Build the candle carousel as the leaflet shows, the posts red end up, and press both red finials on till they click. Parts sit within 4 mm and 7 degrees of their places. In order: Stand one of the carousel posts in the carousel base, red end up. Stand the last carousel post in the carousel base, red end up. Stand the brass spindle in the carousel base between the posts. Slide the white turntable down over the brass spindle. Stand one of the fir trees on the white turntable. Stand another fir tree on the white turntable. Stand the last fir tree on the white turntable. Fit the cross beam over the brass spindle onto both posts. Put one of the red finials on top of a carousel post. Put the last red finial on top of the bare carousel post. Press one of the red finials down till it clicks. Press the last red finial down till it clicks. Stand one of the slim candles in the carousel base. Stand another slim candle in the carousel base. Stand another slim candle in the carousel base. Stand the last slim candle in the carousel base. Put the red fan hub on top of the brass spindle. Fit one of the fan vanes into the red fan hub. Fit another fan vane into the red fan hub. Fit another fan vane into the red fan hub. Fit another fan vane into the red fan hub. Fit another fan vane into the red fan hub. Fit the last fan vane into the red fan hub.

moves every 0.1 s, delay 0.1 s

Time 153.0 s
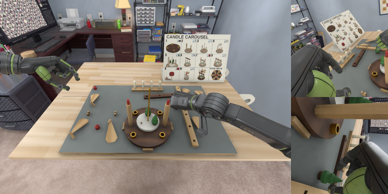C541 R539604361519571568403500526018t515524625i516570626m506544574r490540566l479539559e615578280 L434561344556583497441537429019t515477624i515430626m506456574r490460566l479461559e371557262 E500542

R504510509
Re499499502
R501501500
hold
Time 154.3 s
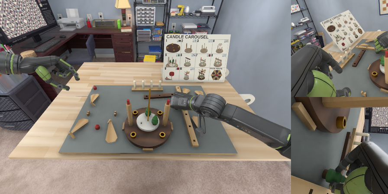C541 R540607364518570569403500526010t515529625i515564626m506544574r490540566l479539559e614578281 L434561344556583497441538429019t515477624i515430626m506456574r490460566l479461559e372557262 E500542

Rt501513496i501489496
Rm500500497r500500497l501500497
Ri502488497m500500497r500500497l501501497
Rm500500497
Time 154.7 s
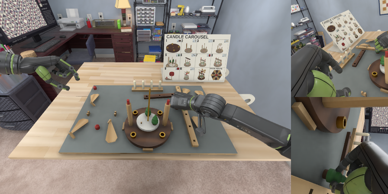C541 R540607364518570569403500526008t515531624i515563625m506544571r490540563l479539557e614578281 L434561344556583497441537429019t515477624i515430626m506456574r490460566l479461559e371557262 E500542

Rm500500497r500500497l500500498
R500497499i502488496m500500497r500500497l500500498
R500488499
R500478499m500500497r500501497l500501498
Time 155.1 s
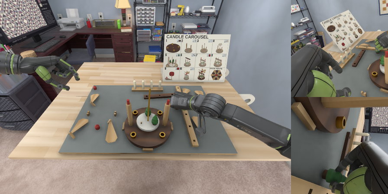C541 R539607364518570569403500526008t515531624i516562626m506544567r490540559l479540554e614578281 L434561344556583497441537429019t515477624i515430626m506456574r490460566l479461559e371557262 E500542

R501471495
R500467489500499500500m500500497l500501498
R498460484499498500500e507479502
R497454480499497501500m500501498r499501499l500501499
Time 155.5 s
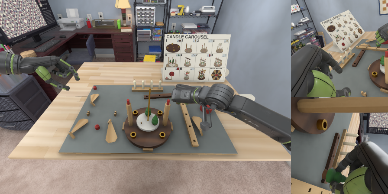C541 R539594361518570569403500525008t515531624i516562626m507544564r490541557l478541552e615574282 L434561344556583497441537429019t515477624i515430626m506456574r490460566l479461559e371557262 E500542

R498452478499497501500
R498453477499497501500
R496453477499497500500t501511497r500502499
R493455476499497500500
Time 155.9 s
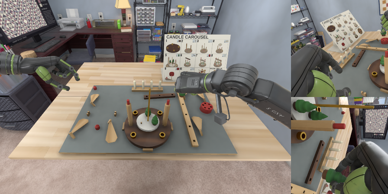C541 R538573351514571569402500520008t515531624i516562626m507545563r490542556l478542551e618565283 L434561344556583497441537429019t515477624i515430626m506456574r490460566l479461559e371557262 E500542

R483462473499496501500e494480512
R473471470499496501500
R466484468499497501500
R461494469499497501500
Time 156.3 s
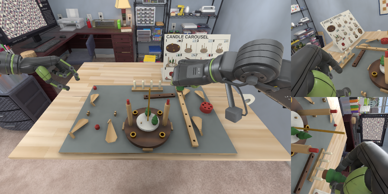C541 R529559339509572569401499515008t515530624i516562625m507545563r490543556l478542551e615556288 L434561344556583497441537429019t515477624i515430626m506456574r490460566l479461559e371557262 E500542

R459498470499497500500
R459499470499497500500e449519537
R459502471499497500500e426548540
R460506474499497501500e419552529
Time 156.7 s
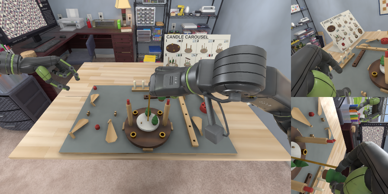C541 R511559326506573568400499510008t515530624i516562625m507545563r490543556l478542551e599557302 L434561344556583497441537429019t515477624i515430626m506456574r490460566l479461559e372557262 E500542

R467519486499497501500e446542509
R477534500499496501500
R489543512499496500500
R496545519500497500500
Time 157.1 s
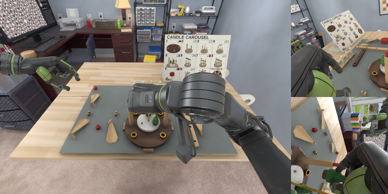C541 R498570322502575567400498504008t515530624i516562625m507545563r490543556l478542551e577578307 L434562344556583497441538429019t515477624i515430626m506456574r490460566l479461559e372557262 E500542

R498542520500497501500
R499537518500497501500
R499529512
R500521505500499500500e508509491
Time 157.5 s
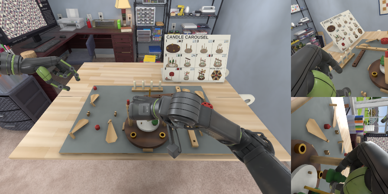C541 R495587331499575566400498501008t515530624i516562625m507545563r490543556l478542551e582590299 L434561344556583497441537429019t515477624i515430626m506456574r490460566l479461559e372557262 E500542

R501511500
R502503499
hold
hold
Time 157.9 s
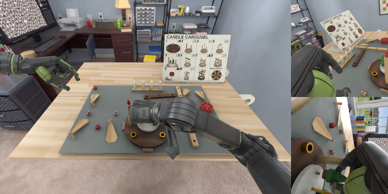C541 R495592332498575566400498500008t515530624i516562625m507545563r490543556l478542551e585593296 L434561344556583497441538429019t515477624i515430626m506456574r490460566l479461559e372557262 E500542

R501503499501500500500
R502506499502500499500
R502506499
R501503499
